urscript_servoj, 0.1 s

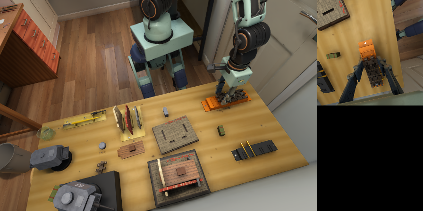R joints -32 28 -21 118 17 37 102, 438 108 63, 0 0 -100, -98 21 0, 49. Torso joints 349. Base. Camera 677 -258 619, -49 15 -86, 42 90 -8
servoj([-0.5626, 0.4950, -0.3640, 2.0598, 0.2952, 0.6375, 1.7765])
rq_move(164)
set_torso([0.349])
set_base([0.000, 0.000, 0.0000])

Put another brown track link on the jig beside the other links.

servoj([-0.5437, 0.5129, -0.3513, 2.0540, 0.3113, 0.6339, 1.7591])
rq_move(182)
